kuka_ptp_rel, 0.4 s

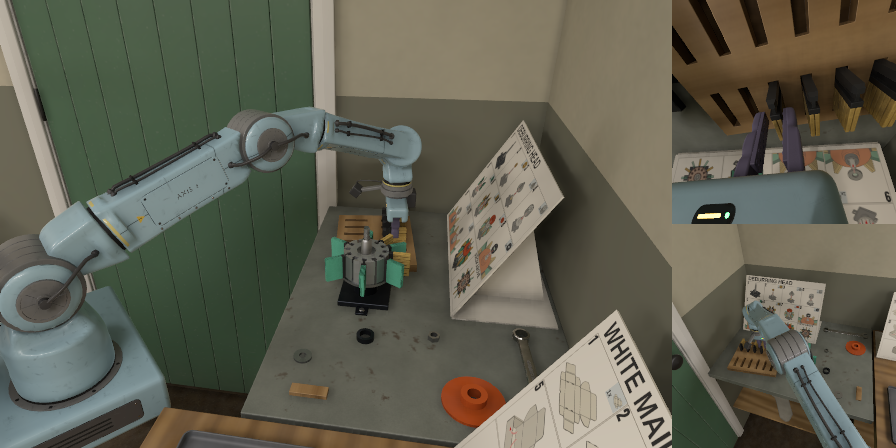R joints -1 66 -7 45 -17 82 12, 762 -11 52, 0 0 -100, 64 77 0, 18. Torso joints 480. Camera 63 -749 606, 52 71 -47, 81 -59 -1

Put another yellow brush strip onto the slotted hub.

PTP_REL {A1 0.01, A2 -0.05, A3 0.02, A4 0.19, A5 0.05, A6 -0.18, A7 0.03}
GRIP(1.2)
